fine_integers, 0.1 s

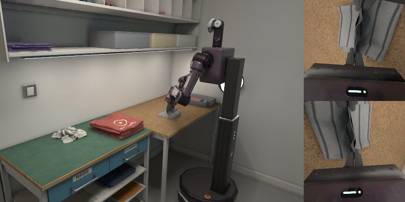R 450 -65 875, 38 8 -92, 92 4 39, 3. L 443 43 875, 39 -8 -92, -92 -11 -38, 3. Base. Camera -608 1735 1517, 57 -78 -28, -80 -60 3
44952,-6490,87478,19743,20892,4778,277,44255,4324,87514,-21294,19441,-5161,307,0,0,0

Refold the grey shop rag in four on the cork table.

46546,-6374,86634,20065,21078,4547,59,45974,4392,86653,-21390,19727,-4735,32,-17,-6,0
